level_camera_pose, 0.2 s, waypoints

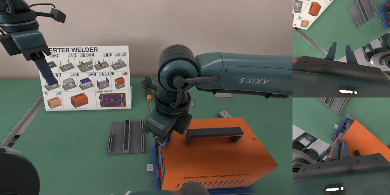R 49 319 198, 0 100 0, 64 1 77, 7. L -262 200 312, 0 100 -1, 68 0 -74, 30. Base. Head 17 41. Camera 1297, 0 66 75, 100 0 0
R512580300500600500564501577007 L434550328500600499568500426030 B500500500 E500500

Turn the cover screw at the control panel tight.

R512580299499600499593501538000
